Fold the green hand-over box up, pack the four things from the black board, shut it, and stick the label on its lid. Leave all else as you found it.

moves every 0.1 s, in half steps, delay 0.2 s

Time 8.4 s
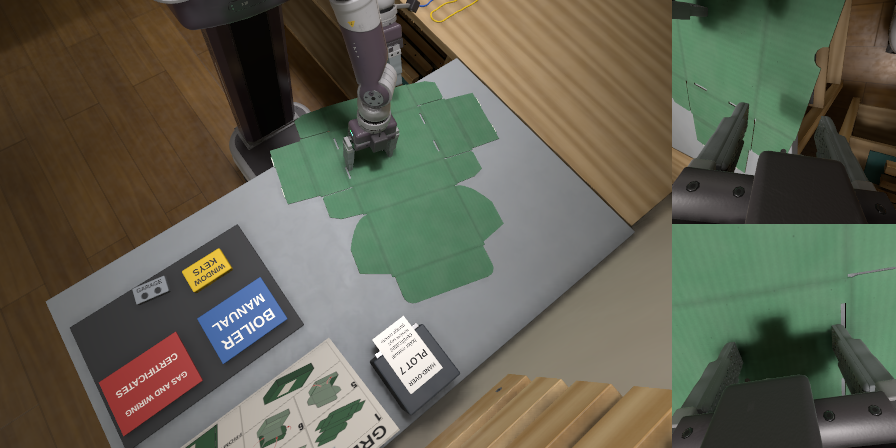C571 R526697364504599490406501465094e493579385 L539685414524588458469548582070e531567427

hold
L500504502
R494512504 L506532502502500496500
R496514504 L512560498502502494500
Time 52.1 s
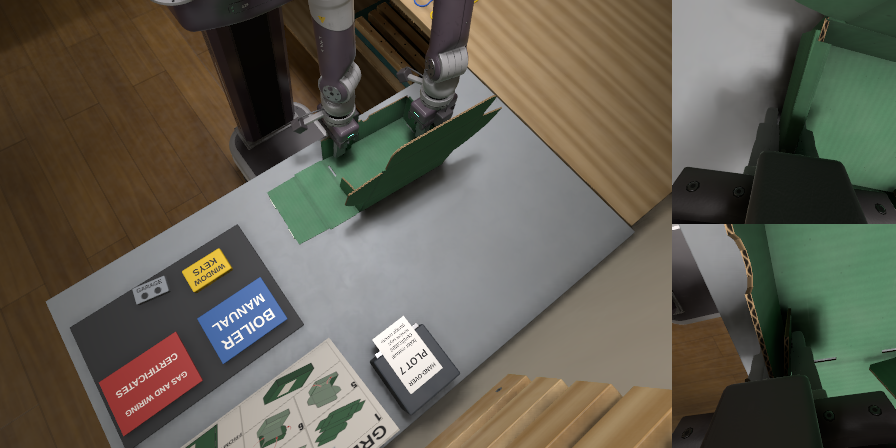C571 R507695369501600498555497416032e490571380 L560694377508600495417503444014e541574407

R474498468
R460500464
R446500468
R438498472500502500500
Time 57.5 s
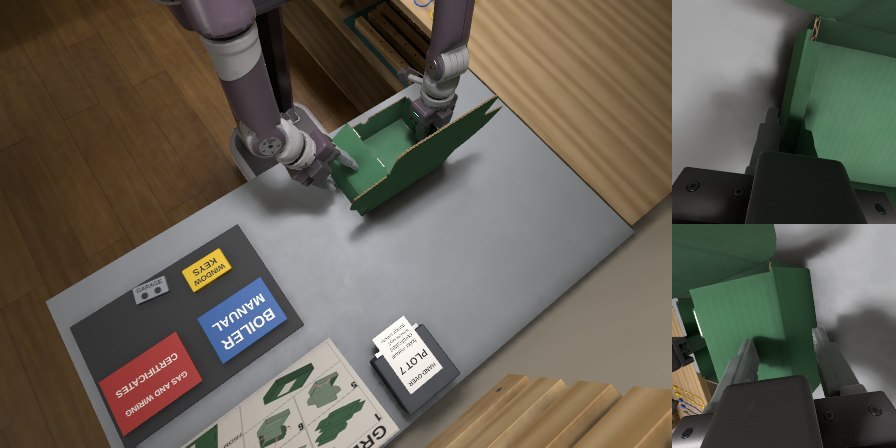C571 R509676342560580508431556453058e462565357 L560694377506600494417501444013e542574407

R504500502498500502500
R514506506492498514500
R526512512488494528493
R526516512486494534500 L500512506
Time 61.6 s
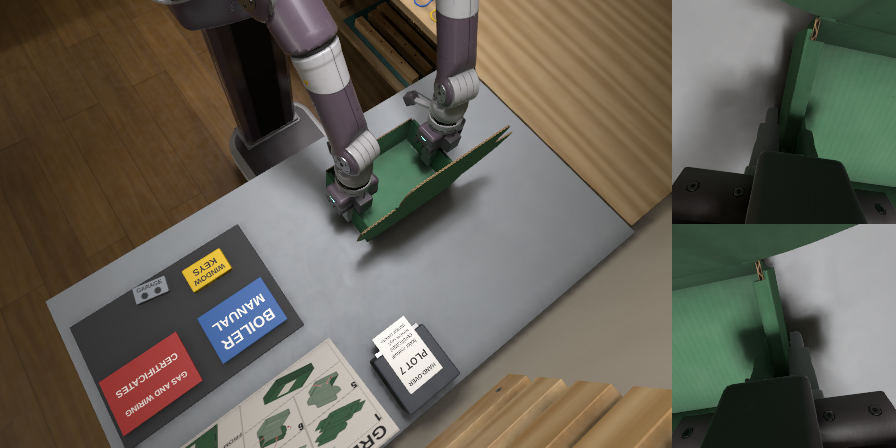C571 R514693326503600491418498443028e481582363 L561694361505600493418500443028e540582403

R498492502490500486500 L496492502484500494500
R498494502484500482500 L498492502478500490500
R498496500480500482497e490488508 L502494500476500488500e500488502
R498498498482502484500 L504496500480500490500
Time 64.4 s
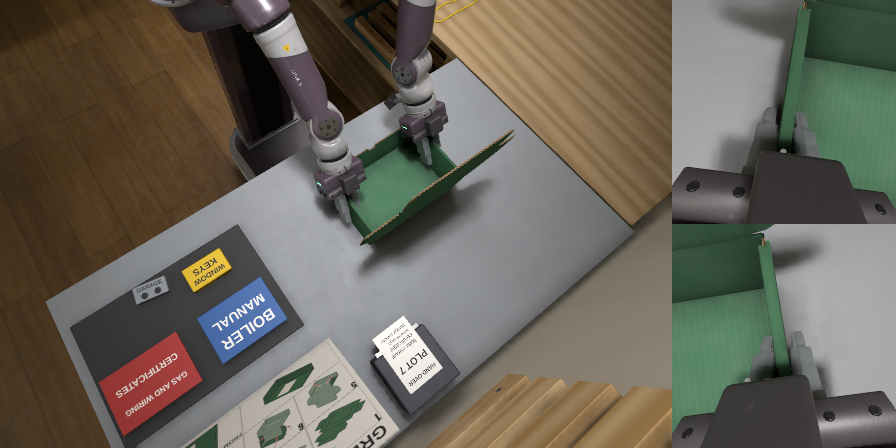C571 R514692324527582450418492443018e463596386 L563692360536583457418506443017e531582411

R502520504
hold
R502520504
hold
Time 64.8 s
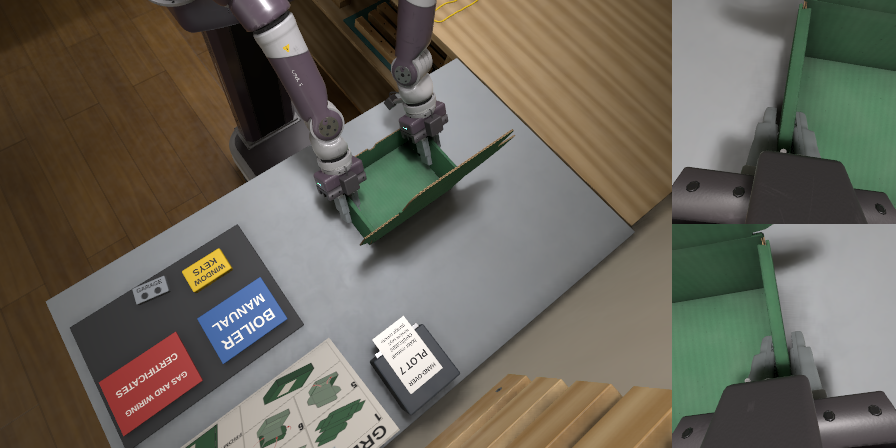C571 R514692324527582450418492443017e463596386 L563692360536583457418506443017e531582411

hold
hold
R502516504498500502496 L496516498500500496496
R502510504e504506504 L496512498e494514494
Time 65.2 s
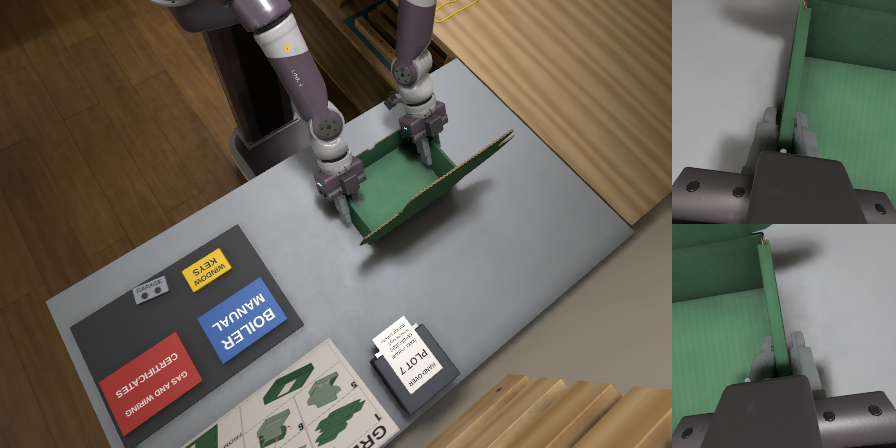C571 R514692324527583450418492443017e463596386 L563692360536583457418506443017e531582411

R502506504 L496508498
R504502504498500502506 L496504498500502498506
hold
R504500504
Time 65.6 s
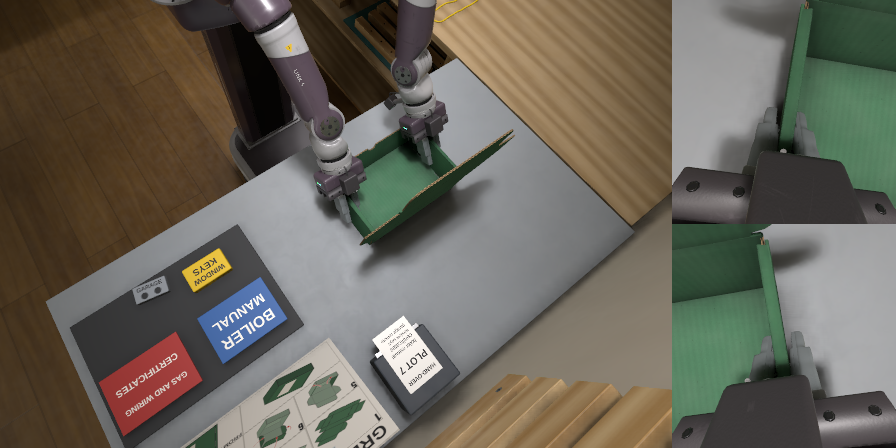C571 R514692324527583450418493443016e463595386 L563692360536583458418506443016e531581411

L496504498500502496506
R502500504498500502506
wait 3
R504504504 L496506500
R504508504 L496510500
R502510504 L496514500
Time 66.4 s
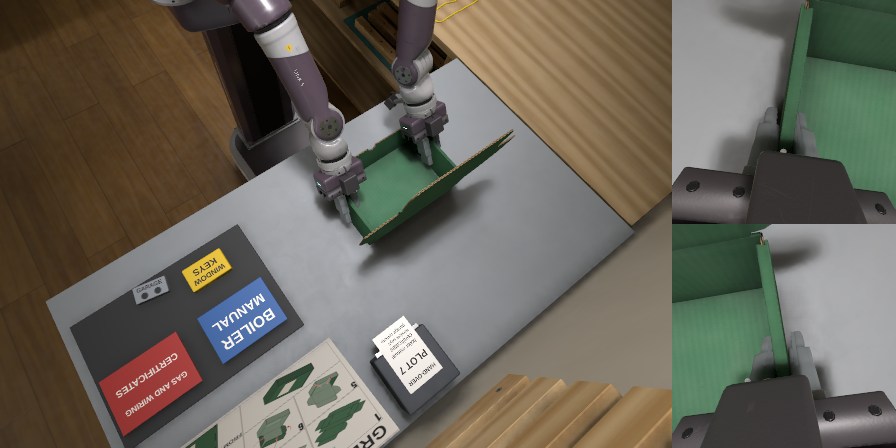C571 R514692324527583451418493443016e463595386 L563692360536583457418506443015e531581411

R502514504 L496516498
R502518504 L496520498
R502520504 L496522500
L496524500
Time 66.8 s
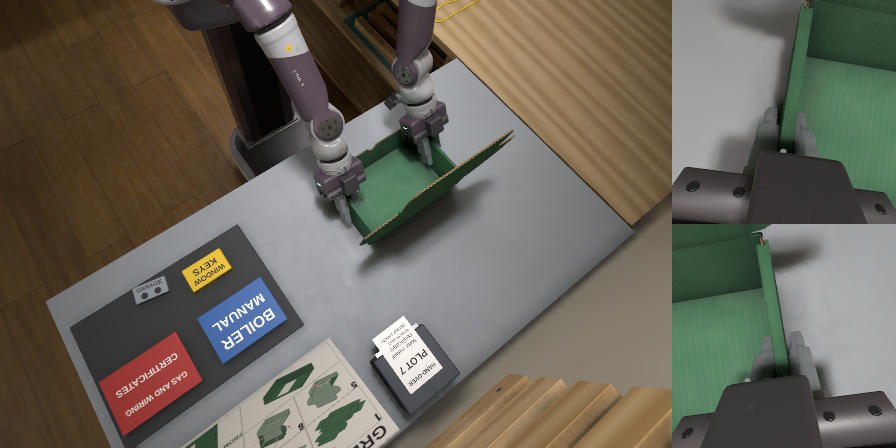C571 R514692324527583451418493443016e464595385 L563692360536583457418506443015e531582411

hold
hold
hold
hold
hold
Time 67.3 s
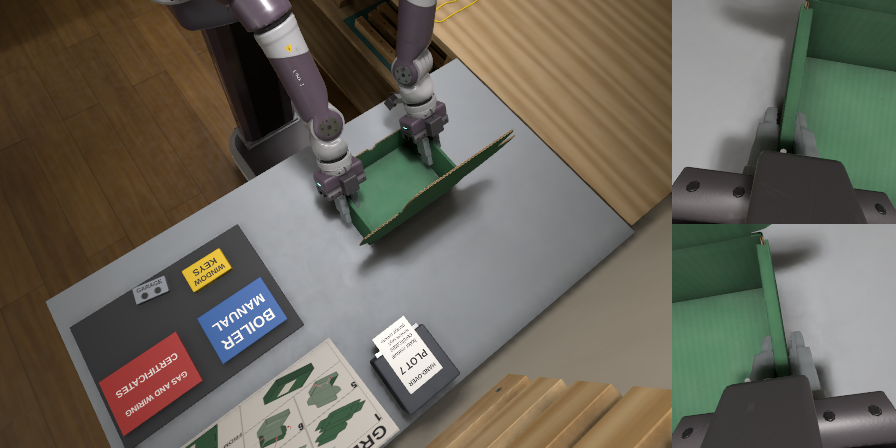C571 R514692324527583451418493443016e464595385 L563692360536583457418506443015e531582411

hold
R502520504496500504509 L496524500500502496509
hold
L496522500500500496509
hold
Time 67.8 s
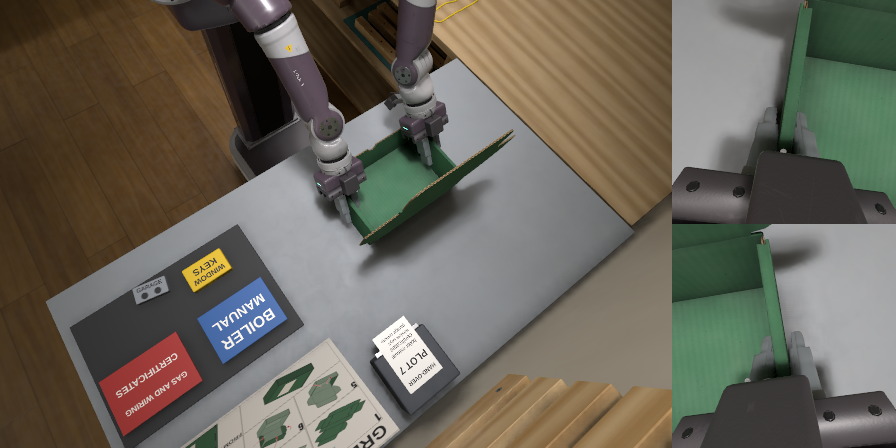C571 R514692324527583450418492443017e464595385 L563693360536583457418506443016e531582411

R502520504 L496522500
R502522504 L496524500
hold
R502522504498502500509
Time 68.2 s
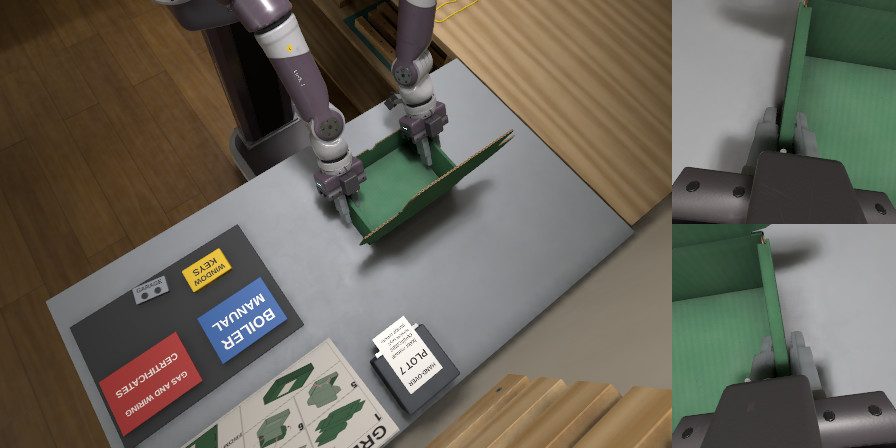C571 R514692324527583450418492443017e464595385 L563693360536583457418506444017e531582411

hold
hold
R502520504
hold
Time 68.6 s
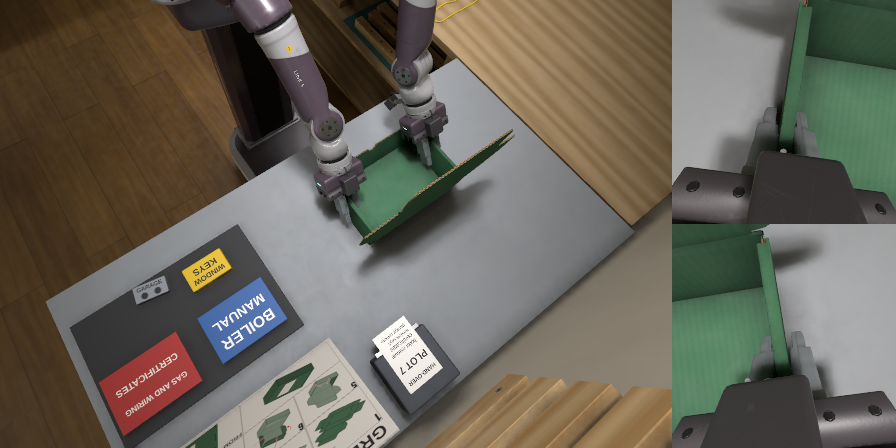C571 R514693324527583451418493443017e464595385 L563693360536583458418506444017e531582411

hold
hold
hold
hold
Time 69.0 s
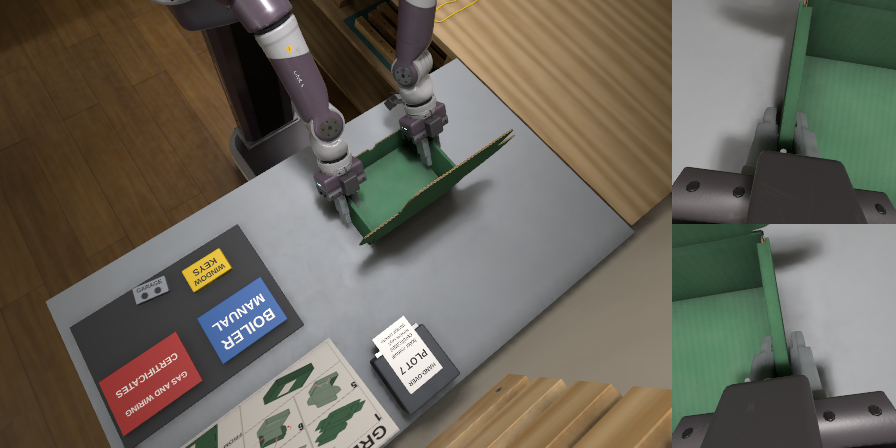C571 R514693324527583451418493443017e464595385 L563693360536583457418506444017e531582411

hold
hold
hold
hold
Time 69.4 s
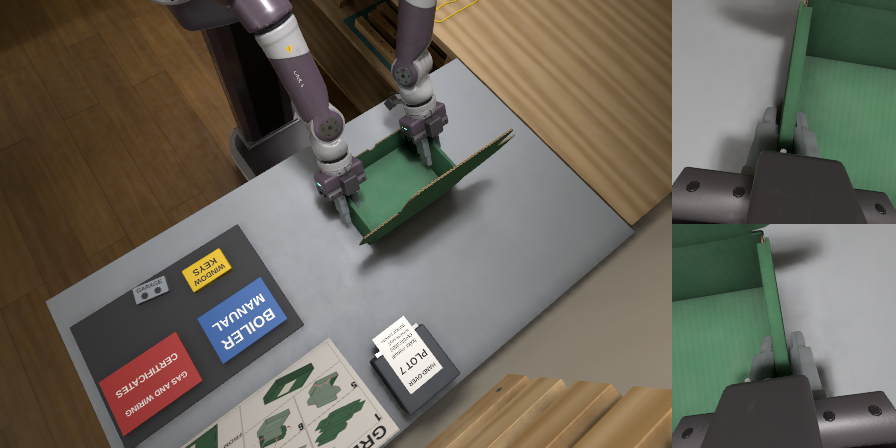C571 R514693324527583451418493443017e464595385 L563693360536583457418506443017e531582411

hold
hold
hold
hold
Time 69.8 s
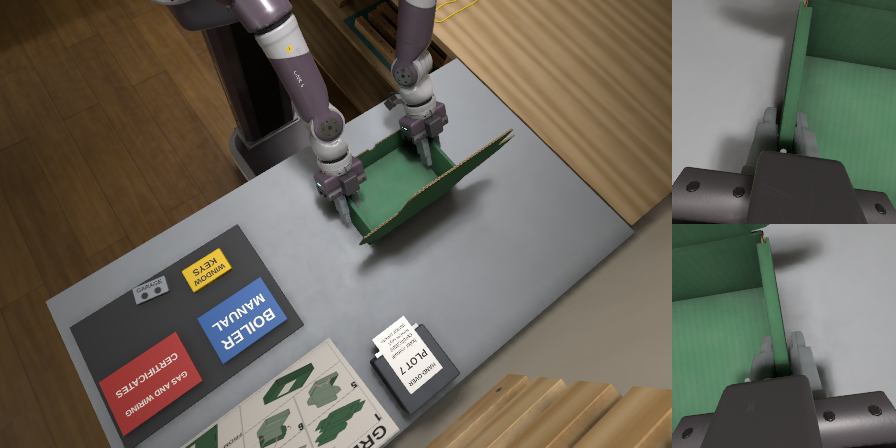C571 R514693324527583451418493443018e464595385 L563693360536583457418506443017e531582411

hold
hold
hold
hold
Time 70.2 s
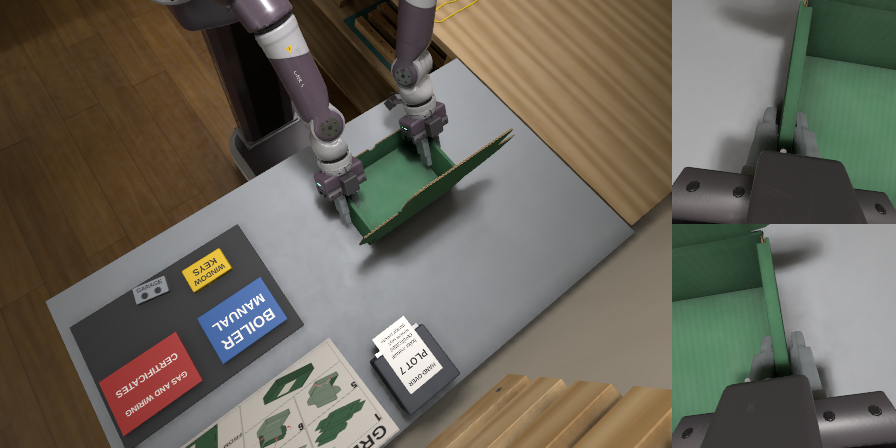C571 R514693324527583451418493443018e464595385 L563693360536583457418506443017e531582411

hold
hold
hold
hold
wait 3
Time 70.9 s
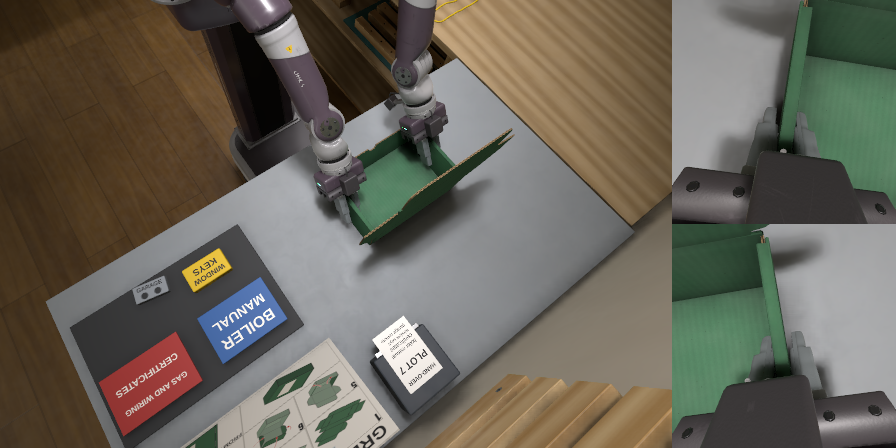C571 R514693324527583451418493443018e464595385 L563693360536583458418506443017e531582411

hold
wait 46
R502520504496500502509 L496522500500500496509
hold
R502522504e502520504 L496524500
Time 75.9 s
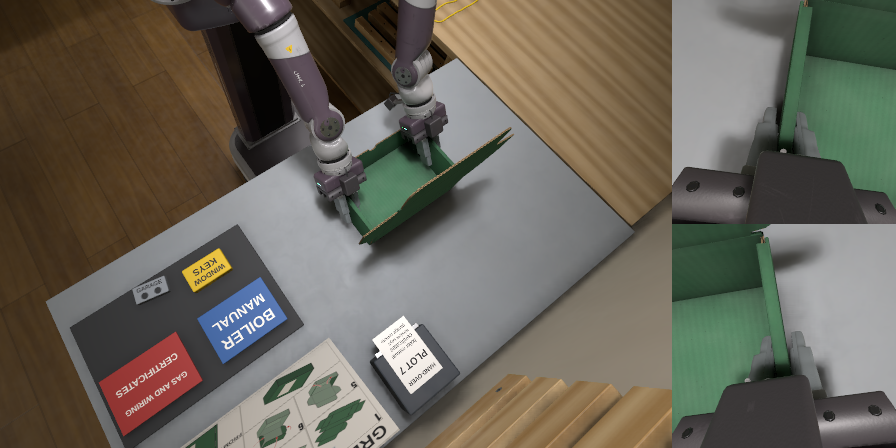C571 R514693324527583451418493443018e464595385 L563693360536583458418507443017e531582411

hold
R502524504498502502509 L496524500498500496509
L496526500
R502524504496500500500
